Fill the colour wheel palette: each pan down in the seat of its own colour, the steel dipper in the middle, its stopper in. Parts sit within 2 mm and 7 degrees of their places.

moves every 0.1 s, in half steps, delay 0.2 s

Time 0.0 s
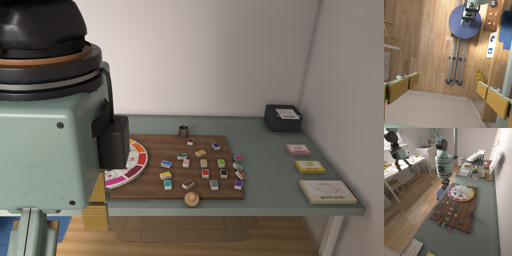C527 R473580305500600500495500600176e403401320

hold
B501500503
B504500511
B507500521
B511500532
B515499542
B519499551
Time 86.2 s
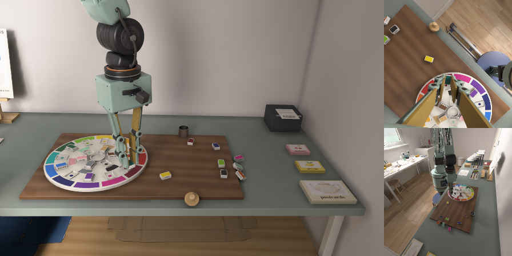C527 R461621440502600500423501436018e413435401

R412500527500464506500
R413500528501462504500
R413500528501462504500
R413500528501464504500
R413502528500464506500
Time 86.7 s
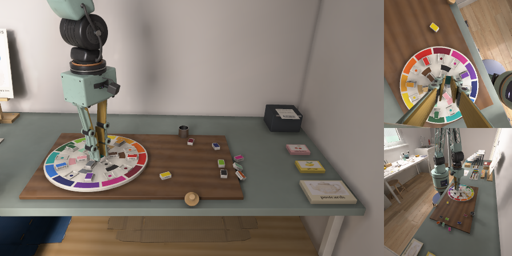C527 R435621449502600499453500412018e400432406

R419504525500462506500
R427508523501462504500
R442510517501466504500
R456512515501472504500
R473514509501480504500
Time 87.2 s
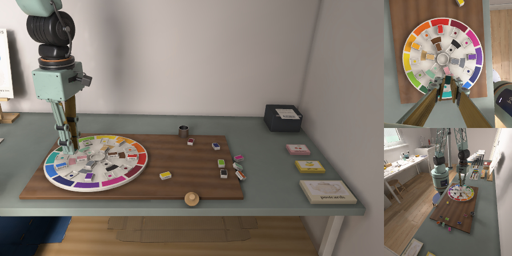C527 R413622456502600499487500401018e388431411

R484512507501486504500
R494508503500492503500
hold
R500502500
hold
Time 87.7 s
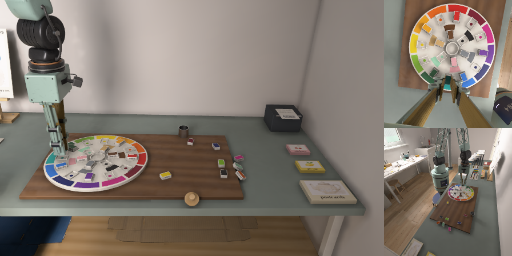C527 R406625458500600500505500400018e386432415

hold
R500504500
R500510500
R500512500
R499512499
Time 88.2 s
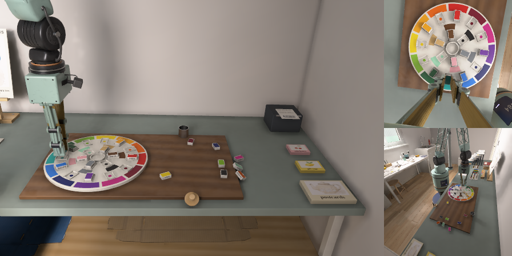C527 R406626458500600500505500400018e386433415

R499510499
R500508500
hold
hold
R500502500500500500510
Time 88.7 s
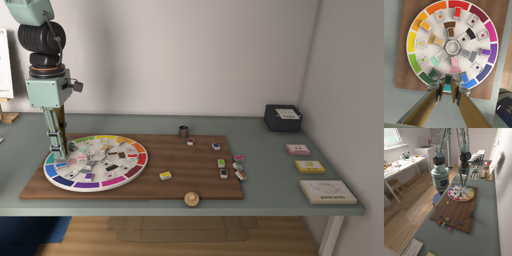C527 R405628458500600500505500400018e387434418

R500502500500500500508
hold
hold
R500496500
R500486500
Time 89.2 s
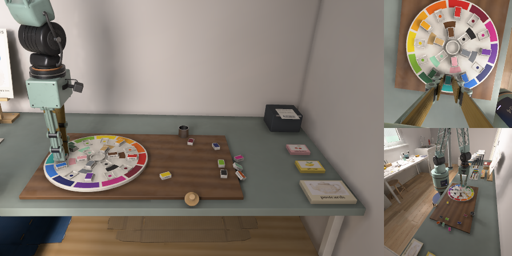C527 R405629458500600500505500400028e387434418

R504476501500504500500
R520476506500514500500
R541482511500524500500
R566488517500528500500
R586492520500530500500
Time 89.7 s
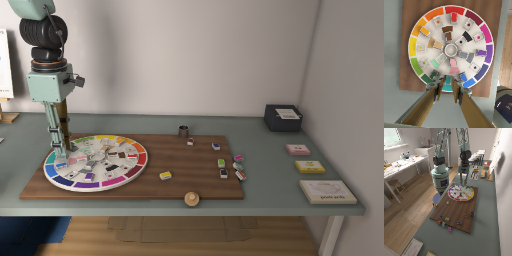C527 R408624459500600500498500400026e387432415

R600498526500530500500
R604500527500528497500
R604502527500528497500
R603500526500528497500
R606502526500528494500
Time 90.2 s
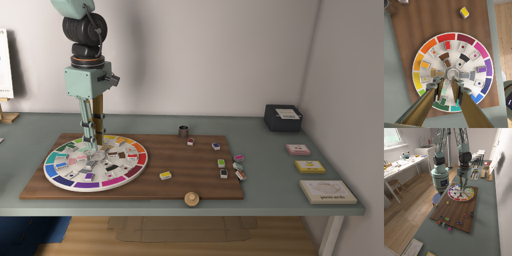C527 R433623465498600500471499404026e399436415

R606500526500530494500
R604500527500530494500
R603502526501528496500
R604502527501528496500
R606502526500528494500
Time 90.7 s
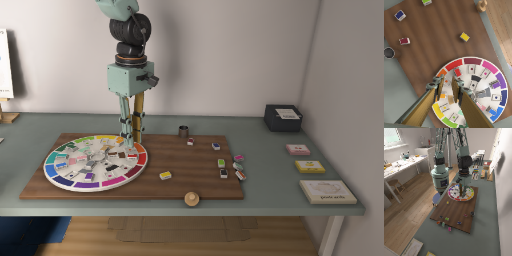C527 R458622471498600500448499414026e415443418

R604502527500528494500
R604502527501528496500
R606502526501530496500
R606500526501530496500
R604500527500528494500
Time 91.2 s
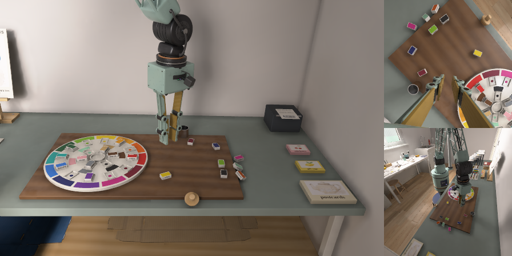C527 R489622479498600500426498433026e430453421

R603502526500528494500
R596506524501528496500
R586508523501528496500
R569510520501526496500
R551512515501522496500
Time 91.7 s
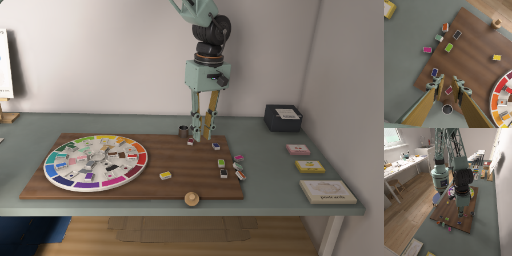C527 R514623485498600499411498453026e445466424

R534512509503518494500
R518512507501512496500
R508506503
R503504503
hold
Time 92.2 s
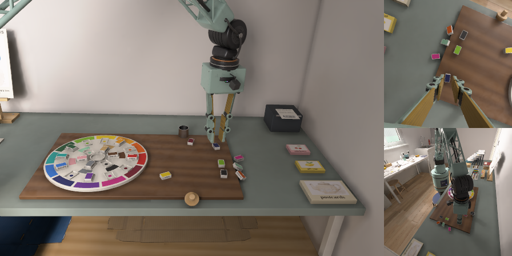C527 R527625488499600500404499472026e453474427

hold
hold
hold
R499512499
R499522499
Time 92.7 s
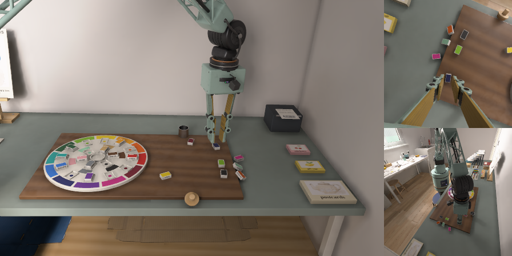C527 R527626489500600500404500471026e453474427

R499526501
R500518503
R500512500
R500508500
hold
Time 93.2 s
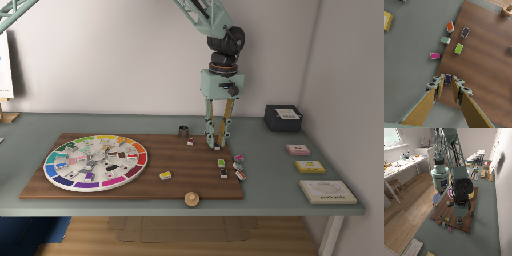C527 R527630489500600500404500471026e454476428

R500500500
R500498500501500499488
R500500500
hold
hold
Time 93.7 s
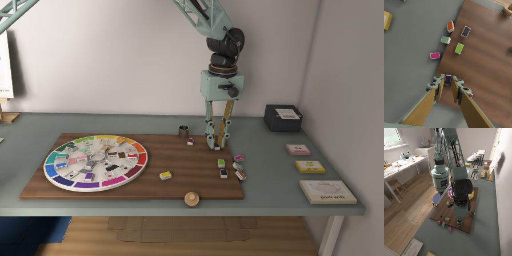C527 R527631489500600500404500471019e454476428

hold
R500500500500500500494
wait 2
R500480500
R497460497500504500500
R482454490499510501500
R461466480499514501500
R434478469499516501500
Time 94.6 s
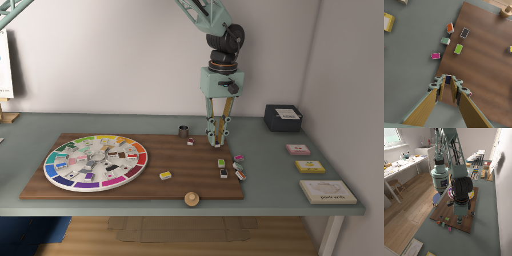C527 R527627488501600501404501473018e452474427

R416486459500518500500
R403494452499518501500
R399498450497518503500
R399498450497518506500
R399500450497518506500
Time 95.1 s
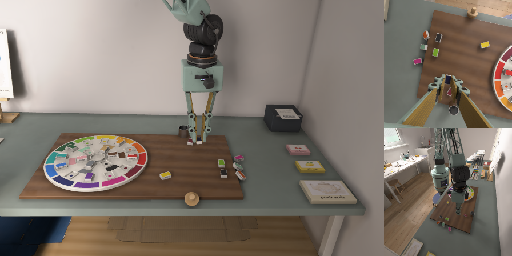C527 R508622479502600501401502488018e440459420

R400500449497518506500
R399500450499516504500
R402500450499516504500
R400500452499518504500
R399500450496518504500
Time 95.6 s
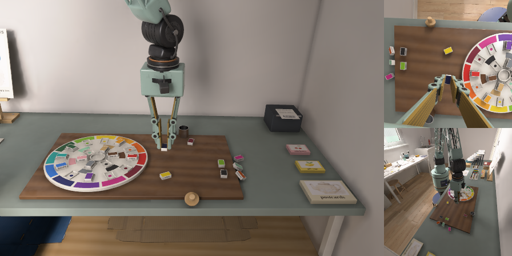C527 R481621466502600501400502505018e425446413

R399500450496518504500
R400500452499518504500
R400500449497518506500
R399500450497516506500
R400502452499518504500
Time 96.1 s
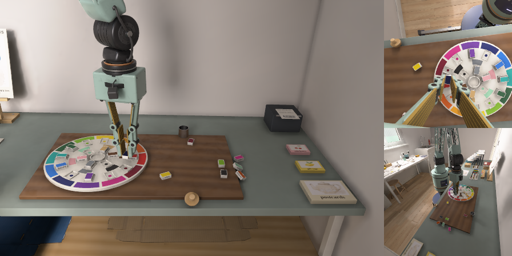C527 R454622452503600501402502522018e410436406

R409502455499518504500
R419504459499516504500
R436510468497516506500
R451514475499514504500
R469514485499510504500
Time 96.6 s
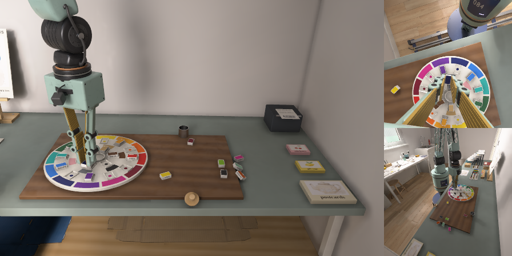C527 R430622441503600501407502536018e397429401

R482512493499506504500
R492508497500504503500
hold
hold
hold
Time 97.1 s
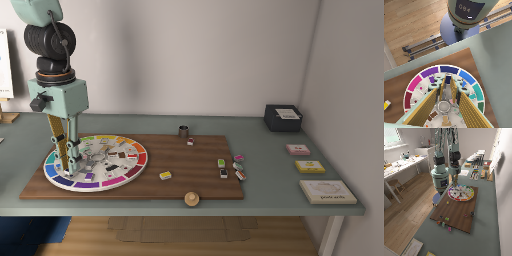C527 R420625436501600500411500545018e396430403

R500506500
R500510500
R500512500
R500510500
R500508500
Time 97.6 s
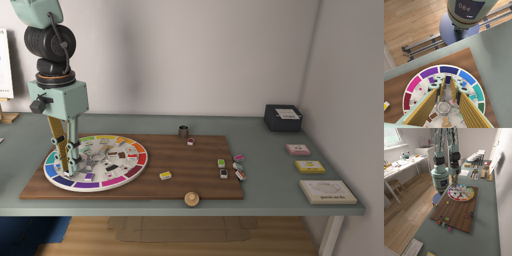C527 R420626436500600500411500546018e397430404

R500508500
hold
R500502500
hold
hold
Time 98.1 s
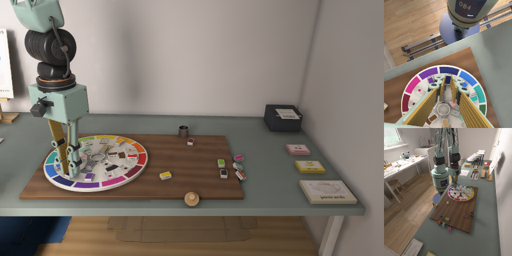C527 R420628436500600500411500545018e398431406

R500502500499500501510
R500502500499500501508
hold
hold
R500492500
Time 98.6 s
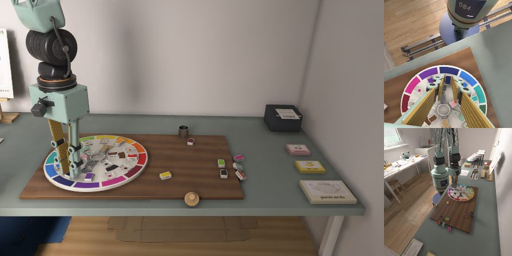C527 R420628436500600500411500545028e399432406

R500482500
R511476500500506500500
R531478503500516500500
R556484507500520500500
R578492508500522500500
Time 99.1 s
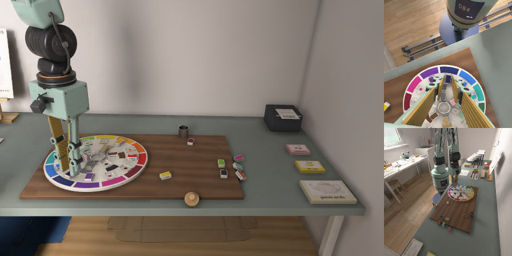C527 R421625436500600500412500547026e397430403

R596498510500522500500
R604498510499522499500
R606500509499522496500
R607502510499522496500
R607500510499522496500
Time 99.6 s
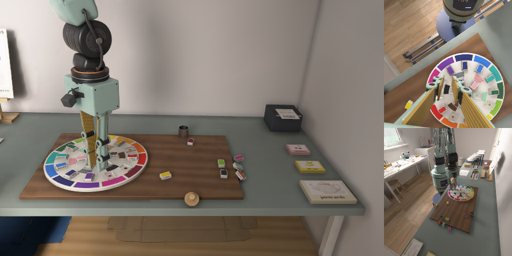C527 R442623438498600500423499564026e407432400

R609500512500522494500
R600502509500522494500
R595506509500522494500
R580508508499520496500
R562510507499518496500
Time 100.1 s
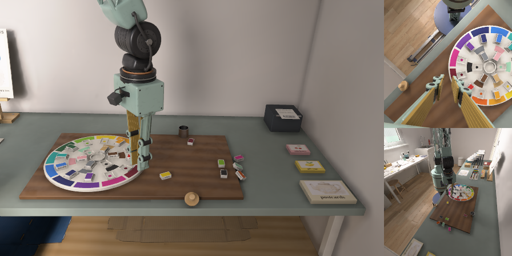C527 R471623440498600500438499578026e422439400

R542512504500514494500
R525512503501510496500
R513508502501506496500
R506506500
R500502500
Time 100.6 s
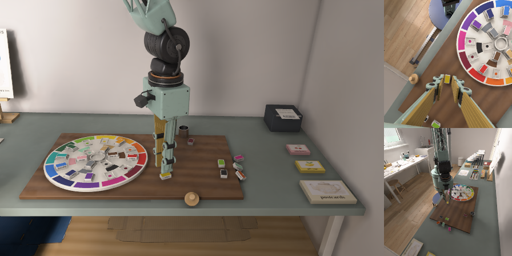C527 R486625442499600500451499587026e432444402

hold
hold
R500500500
hold
R500506500
